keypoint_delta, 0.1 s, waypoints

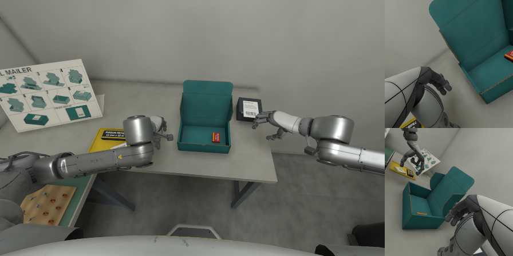R 287 556 392, -25 94 23, -69 -34 64, 54, tips 13 16 134, 25 86 135, 7 86 135, -11 86 132. L -133 586 385, 0 100 0, -3 0 -100, 72, tips 11 -7 134, 26 -95 136, 7 -95 136, -11 -44 71. Base. Head 3 53. Camera 709, 0 80 59, 100 0 0

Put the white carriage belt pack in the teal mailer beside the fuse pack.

R500500500504502498498499503t500500500i500500500m500500500r500500500 L417496499514500497484500505t500500500i500500500m500500500r500500500 B500500500 E501500
